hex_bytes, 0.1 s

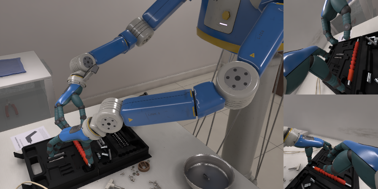R -213 496 694, 38 76 -52, -81 0 -59, 30, tips 15 24 124, 21 69 125, 4 69 125. L -213 552 612, -17 98 3, 97 18 -15, 96, tips 15 12 123, 21 -104 125, 4 -106 125. Base. Camera 620, 0 48 88, 100 0 0

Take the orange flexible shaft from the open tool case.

800800800800800800B1280080080080080080080080080080981086A800800800000800800800800800800800800800800800800
